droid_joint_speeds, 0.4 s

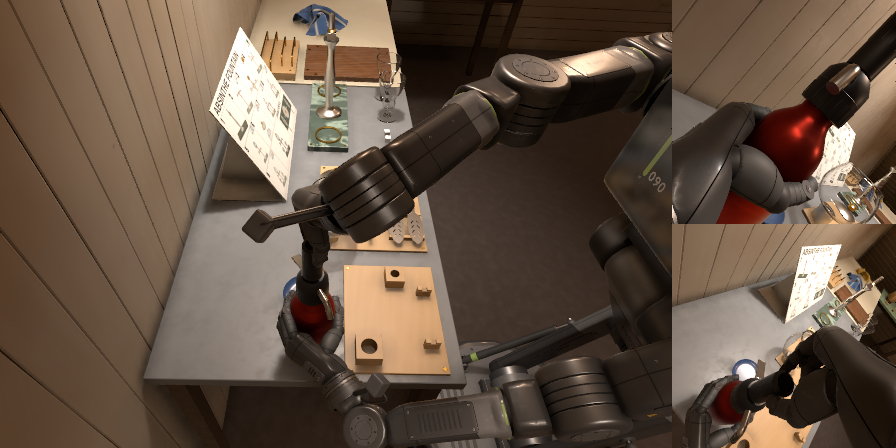R joints 95 -21 -90 23 59 -108 109, 583 21 295, 0 -1 -100, 33 -95 1, 15, tips 16 26 124, 15 66 125, 7 45 63, -10 43 56, -22 41 51. L joints 37 -3 2 36 106 -62 -36, 582 0 114, -9 -100 -1, -97 9 -22, 53, tips 31 -12 122, 22 -85 124, 4 -75 128, -12 -78 122, -27 -90 109. Torso joints 370. Base. Camera 590 401 762, -7 -67 -74, -100 5 4

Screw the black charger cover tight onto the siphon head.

[0.00, 0.63, 0.05, 1.24, -0.07, 0.29, -0.40, 0.80, -0.001, -0.019, 0.003, -0.002, 0.016, 0.003, 0.000, 0.000, 0.000, 0.000, 0.000, 0.000, 0.000, 0.000, 0.000, 0.00, 0.00, 0.00, 0.00, 0.00, 0.00, 0.00, 0.59, 0.000, 0.000, 0.000, 0.000, 0.000, 0.000, 0.000, 0.000, 0.000, 0.000, 0.000, 0.000, 0.000, 0.000, 0.000, 0.000, 0.000, 0.000, 0.000]
